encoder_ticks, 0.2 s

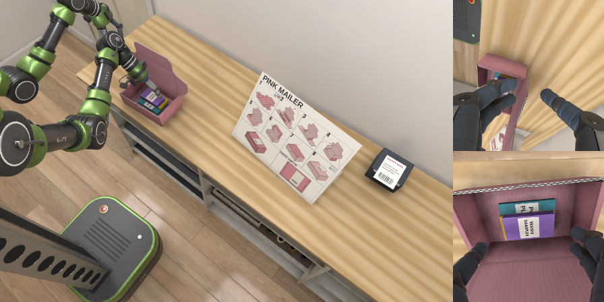R joints -31 29 70 -41 -110 -66, 595 0 113, 16 0 -99, 0 100 0, 107, tips 0 -63 145, 12 62 146, -12 61 147. L joints 3 23 93 9 -77 -162, 661 190 198, 1 -33 -94, 97 22 -7, 30, tips 0 24 146, 12 -23 146, -12 -23 147. Torso joints 728. Base. Camera 104 -732 1117, 38 27 -88, 57 -82 0
1691,2373,2850,1584,797,1296,107,0,-63,145,12,62,146,-12,61,147,2082,2312,3103,2145,1177,206,30,0,24,146,12,-23,146,-12,-23,147,728,0,0,2048

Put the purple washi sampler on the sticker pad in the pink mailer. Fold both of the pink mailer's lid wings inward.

1729,2353,2918,1604,798,1215,89,0,-51,145,12,49,146,-12,50,146,2081,2312,3104,2144,1177,207,30,0,24,146,12,-23,147,-12,-23,147,728,0,0,2048
